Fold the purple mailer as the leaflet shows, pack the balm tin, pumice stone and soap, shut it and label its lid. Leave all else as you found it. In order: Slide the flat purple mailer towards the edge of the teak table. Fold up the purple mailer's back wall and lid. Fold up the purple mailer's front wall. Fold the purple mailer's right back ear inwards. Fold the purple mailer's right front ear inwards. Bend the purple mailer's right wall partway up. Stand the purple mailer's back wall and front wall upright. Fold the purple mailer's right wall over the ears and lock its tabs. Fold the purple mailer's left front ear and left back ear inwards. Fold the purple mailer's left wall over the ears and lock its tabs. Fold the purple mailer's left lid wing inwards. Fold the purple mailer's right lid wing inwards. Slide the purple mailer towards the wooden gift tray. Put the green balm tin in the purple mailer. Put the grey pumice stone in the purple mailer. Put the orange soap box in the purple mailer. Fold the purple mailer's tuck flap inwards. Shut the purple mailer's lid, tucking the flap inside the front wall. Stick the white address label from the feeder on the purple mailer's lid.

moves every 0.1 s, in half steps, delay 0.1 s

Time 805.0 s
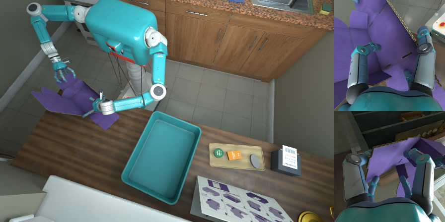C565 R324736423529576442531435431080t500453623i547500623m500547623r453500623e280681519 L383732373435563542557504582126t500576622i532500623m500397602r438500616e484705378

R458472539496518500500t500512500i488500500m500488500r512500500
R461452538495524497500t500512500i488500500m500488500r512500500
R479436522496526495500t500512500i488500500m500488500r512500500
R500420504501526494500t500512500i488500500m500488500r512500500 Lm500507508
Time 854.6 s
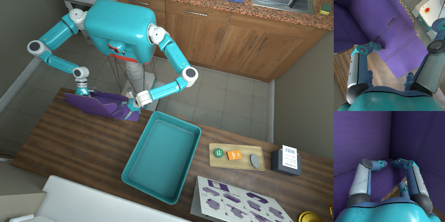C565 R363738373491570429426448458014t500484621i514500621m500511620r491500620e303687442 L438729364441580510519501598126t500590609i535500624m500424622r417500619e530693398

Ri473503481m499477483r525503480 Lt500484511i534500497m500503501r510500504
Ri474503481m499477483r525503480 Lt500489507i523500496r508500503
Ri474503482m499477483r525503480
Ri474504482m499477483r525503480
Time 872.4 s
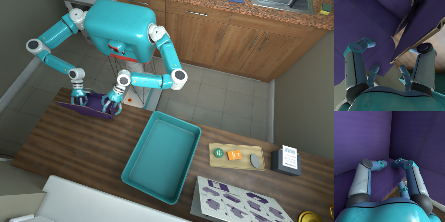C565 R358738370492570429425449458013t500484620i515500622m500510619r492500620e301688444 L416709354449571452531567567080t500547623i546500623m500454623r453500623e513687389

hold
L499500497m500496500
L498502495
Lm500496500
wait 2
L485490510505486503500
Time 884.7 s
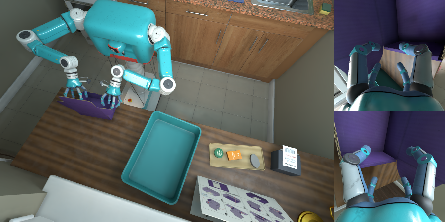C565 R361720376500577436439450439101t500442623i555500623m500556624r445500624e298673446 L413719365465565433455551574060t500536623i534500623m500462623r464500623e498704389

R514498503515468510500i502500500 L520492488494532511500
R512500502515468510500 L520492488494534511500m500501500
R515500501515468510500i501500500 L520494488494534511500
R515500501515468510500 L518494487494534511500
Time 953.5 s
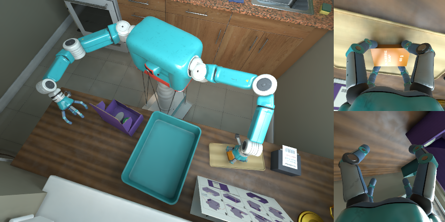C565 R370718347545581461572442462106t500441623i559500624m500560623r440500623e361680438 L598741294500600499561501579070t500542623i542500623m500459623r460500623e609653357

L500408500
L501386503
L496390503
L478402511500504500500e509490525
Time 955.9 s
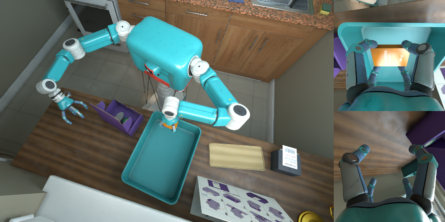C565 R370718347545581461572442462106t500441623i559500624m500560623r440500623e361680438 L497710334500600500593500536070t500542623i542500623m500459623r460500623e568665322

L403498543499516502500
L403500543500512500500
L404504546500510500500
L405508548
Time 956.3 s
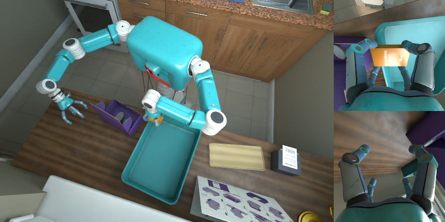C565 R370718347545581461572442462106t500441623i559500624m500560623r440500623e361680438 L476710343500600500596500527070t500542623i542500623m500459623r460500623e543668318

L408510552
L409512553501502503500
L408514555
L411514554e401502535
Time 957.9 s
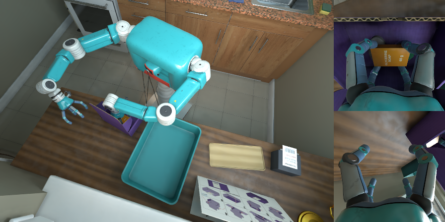C565 R370718347545581461572442462106t500441623i559500624m500560623r440500623e361680438 L427736351500600500597500525070t500542623i542500623m500459623r460500623e498681333

Lm501517497
L502496501t500492499i487500498m501513498r512500498
Lt500497500i495500500m500504500r504500500
Lt500501500i501500500m500499500r499500500
Lt500502500i502500500m500498500r498500500
Lt500503500i503500500m500497500r497500500
Lt500504500i504500500m500496500r496500500
Lt500507500i506500500m500492500r492500500
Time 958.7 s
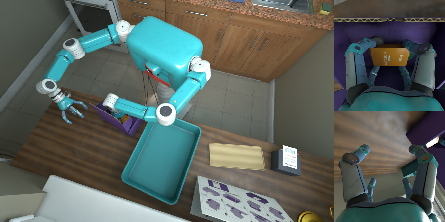C565 R370718347545581461572442462106t500441623i559500624m500560623r440500623e361680438 L427736351499600500597500525077t500546623i545500623m500456623r456500623e498681333

Lt500504500m500494500r494500500
Li503500500m500496500
hold
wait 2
R512506486 L504456502t500491500i492500500m500508500r509500500
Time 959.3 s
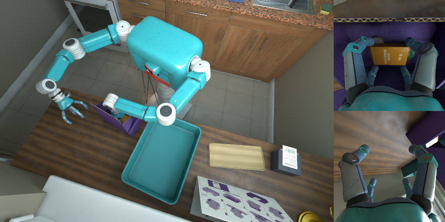C565 R370718347545581461572442462106t500441623i559500624m500560623r440500623e361680438 L427736351499600500597500525087t500550623i550500623m500450623r451500623e498681333

R523514471502500501500 L504414505t500487500i488500500m500512500r512500500e501450498
R526520464 L511398517t500488500i488500500m500512500r512500500e503438499
R524522465 L519404531t500488500i488500500m500512500r512500500
R523522467 L524406539497500501500t500489500i488500500m500512500r511500500
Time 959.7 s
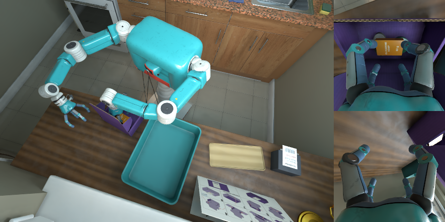C565 R374722341545581462572442461106t500441623i559500624m500560623r440500623e365682431 L429719354499600500597501525064t500538623i539500623m500461623r461500623e499670333

R523524467 L523406533494500503500t500490498i486500497m500514497r514500497
R524524468 L514404517487500507500t500497500i497500500m500503500r503500500
R526524469 L505400498484500509500t500493498i491500497m500509497r509500497
R530520471 L501398489483500511500t500483494i478500491m500522491r522500491
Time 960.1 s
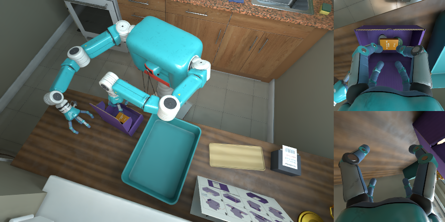C565 R378727334545581462572442461106t500441623i559500624m500560623r440500623e369684426 L433702359496600495597505525043t500528622i528500622m500472622r473500622e500661333

R534516475 L499398486483500511500t500496499i493500499m500507499r507500499e513424518
R541512479 L497398485481500510500t500506502i507500503m500493503r493500503e516418525
R544508483e512500486 L490402481481500510500e510430528
R545506484 L475418466485500510500m500490503e496456528
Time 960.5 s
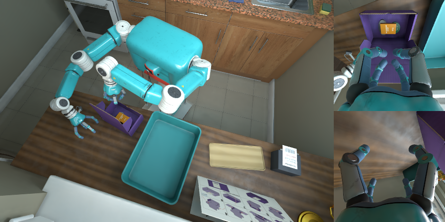C565 R387732328545581462572442461106t500441623i559500624m500560623r440500623e375686420 L432678355488597480596517523033t500524622i522500621m500478622r478500621e503642339

R545506484 L457438449489500508500e481474531
R545508484 L441466438494500503500
R543504485 L436484438
R527500492 L460498460
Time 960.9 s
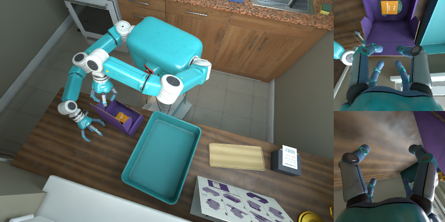C565 R396734324545581462572442461106t500441623i559500624m500560623r440500623e378687417 L422667343484595474595522522044t500528623i528500623m500472623r472500623e496640346

R510498499 L487498486
hold
hold
R503498504 L500518500t500496500i496500500m500504500r504500500
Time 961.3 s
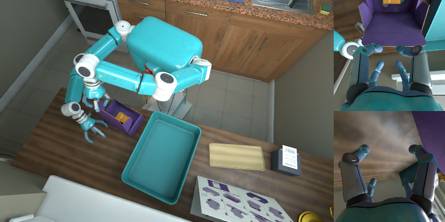C565 R399734324545581462572442461106t500441623i559500624m500560623r440500623e378687416 L418667340484595474595522522044t500528623i528500623m500472623r472500623e495640347

R505498507 L500540500501498498500t500495500i495500500m500505500r505500500
R504496509 L500550500i495500500m500505500
R504496509 L497548501503500499500t500499500i499500500m500501500r501500500
R506496510 L500546500t500491497i486500495m500513495r513500495
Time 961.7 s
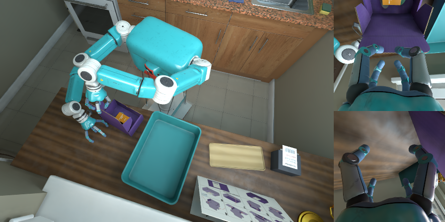C565 R399734325545581462572442461106t500441623i559500624m500560623r440500623e377687417 L418674339485595474595522523036t500524623i525500623m500475623r475500623e495644345

R505498507499498497500 L501544498503500499500t500498500i498500500m500502500r502500500
R502498505 L500526500t500491496i486500494m500514494r514500494
R503498504500500500500 Lt500502502i503500502m500497502r497500502
Li504500502m500496502r496500502
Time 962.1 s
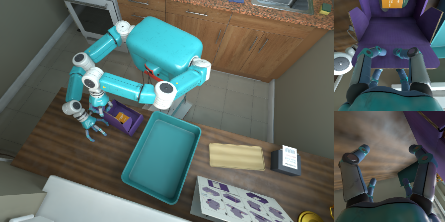C565 R400734326546580462571441462106t500441623i559500624m500560623r440500623e376688419 L417683339485596476595521523024t500519622i518500621m500482621r482500621e495649342

hold
Lt500497500i499500501m500501501r501500501
Lt500495500i496500501m500504501
R502496501 Lt500494500i495500500m500505500r505500500
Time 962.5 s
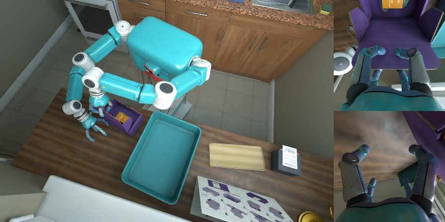C565 R400734326545581462572442462106t500441623i559500624m500560623r440500623e376688419 L417683339485596476595521523028t500520623i520500623m500479623r479500623e495649342

Lt500495500i495500500m500505500r504500500
Lt500495500i494500500m500506500r504500501
Lt500495500i494500500m500505500r505500500
Lt500495500i494500500m500506500r505500500
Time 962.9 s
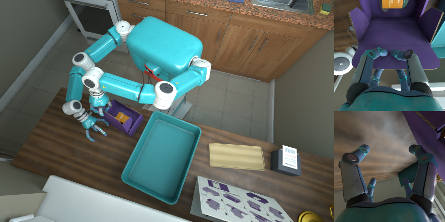C565 R400734326545581462572442462106t500441623i559500624m500560623r440500623e376688419 L417683339485596476595521523015t500513623i515500624m500485623r484500623e495649342

Lt500495500i494500500m500506500r506500500
Li494500500m500506500r505500500
Lt500498499i497500499m500503499r502500499
Lt500493495i490500493m500511493r509500494
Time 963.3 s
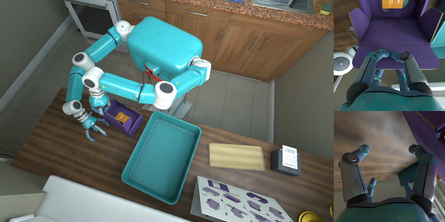C565 R400734326545581462572442462106t500441623i559500624m500560623r440500623e376688419 L417683339485596476595521523007t500509624i510500625m500489625r489500624e495649342

Lt500488492i482500488m500519488r517500489
Lt500485490i478500484m500523484r521500486
Lt500486492i478500485m500521486
Lt500487492r519500488
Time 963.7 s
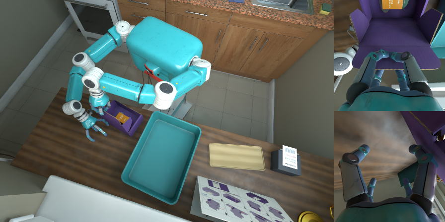C565 R400734326546581462572442462106t500441623i559500624m500560623r440500623e376688419 L417683339485596476595521523003t500507622i509500623m500491623r491500622e495649342

Ri501500500 Lr518500488
hold
L503496504497500501500
L511498517484500507500e516486491
L519500531472500514500
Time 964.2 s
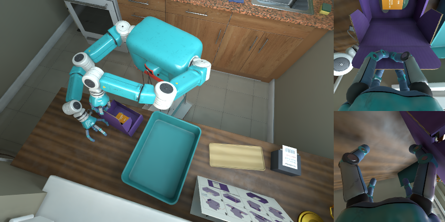C565 R400734326546581462572442462106t500440623i559500624m500560623r440500623e376688419 L418684339484595475595522523002t500507622i509500623m500491623r491500622e495649342

L519502528468500517500
L512506520469500519500
L508508514469500519500
Ri501500499 L510508515467500518500
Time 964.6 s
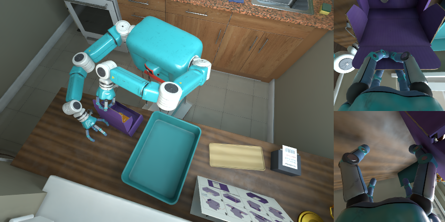C565 R400734326545581462572442462106t500440623i559500624m500560623r440500623e376688419 L421685344471582451590541514003t500507622i509500623m500491623r491500622e501645339

L508512514468500517500
L508514511468500517500
L506518510467500518500e492494510
L507522508467498518500
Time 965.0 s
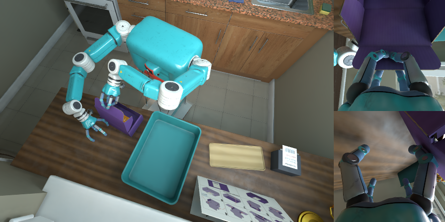C565 R400734326545581462572442462106t500440623i558500623m500560623r440500623e376688419 L422686347460564434584555503003t500507622i508500623m500491623r491500622e501643340

Ri503500500 L505524507470498518500
L504526505470498518500
L503528504468500517500
Ri503500499 L502530501468500517500
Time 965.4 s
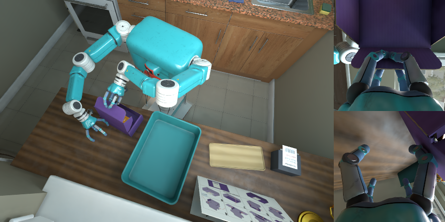C565 R400734326546581462572442462106t500440623i559500624m500560623r440500623e376688419 L423690348453540421575565489002t500507622i507500623m500492623r491500622e497645342

L500530500469498515500
L499532497469498515500
Ri504500499 L497536494470500518500e465528522
L495538488471500516500t500488493m501520486r517500490
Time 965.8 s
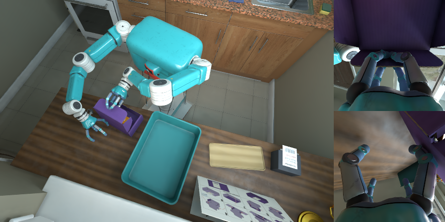C565 R400734326545581462572442462106t500440623i559500624m500560623r440500623e376688419 L423693348450517415567570475003t500507622i508500623m500492623r491500622e492648345

L493536487479498509500m501520486
L494530490492498502500t500486491r519500488
L501512503509500491500
Ri504500498 L509494516527500480500
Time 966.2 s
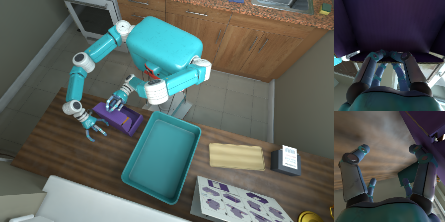C565 R400734326545581462572442462106t500440623i559500624m500560623r440500623e376688419 L422697346450501414560572465004t500509623i509500624m500491623r491500622e487653349

L512484520536500476500
L508482514536500476500
L503480506535500478500e531476481
L501478503532500479500e529476484
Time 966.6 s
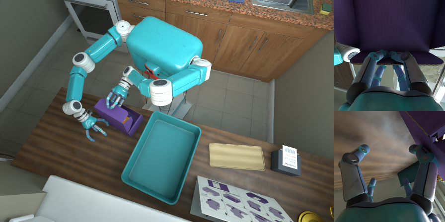C565 R400734326546581462572442462106t500440623i559500623m500560623r440500623e376688419 L423693349451527417570569481003t500508623i508500623m500492623r491500622e492648345

L502486501521500486500
hold
Ri503500500 L500500500t500487492i480500487m500520487
Ri502500500 L500500500502500496500
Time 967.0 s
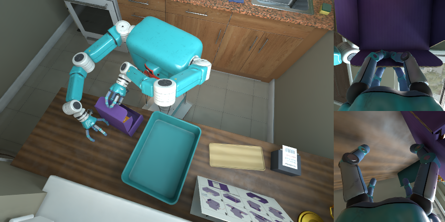C565 R400734326545581462572442462106t500440623i561500622m500560623r440500623e376688419 L424691349453539421575566489002t500507622i507500623m500492622r492500622e496645343

hold
Ri501500500
Ri500500501 Lt500490495i485500491m500516491r514500492
Lt500497498i495500497m500506497r505500497
Ri499500501 Lt500501500i501500500m500499500r499500500
Ri498500500 Lt500502500i502500500m500498500r498500500
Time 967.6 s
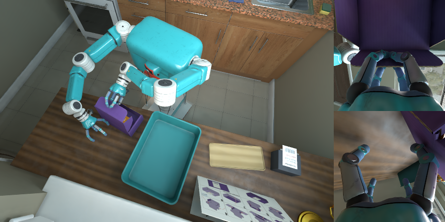C565 R400734326545581462572442462106t500440623i562500623m500560623r440500623e376688419 L424691349453540421575565489004t500508623i508500623m500491623r491500622e496645343

Lt500503500i503500500m500497500r497500500
Lt500504500i504500500m500496500r496500500
Lt500514500i515500500m500486500r485500501
Lt500521500i521500500m500475499r474500500
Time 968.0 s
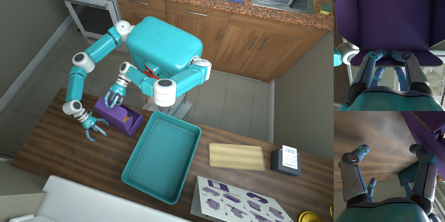C565 R400734326545581462572442462106t500440623i560500623m500560623r440500623e376688419 L424691349454541421576565489011t500512623i512500623m500488623r488500622e496645343

Lt500526500i527500500m500465497r470500500
Lt500525500i527500500m500467498r473500500
Li519500500m500482500r484500501
Lm500494502
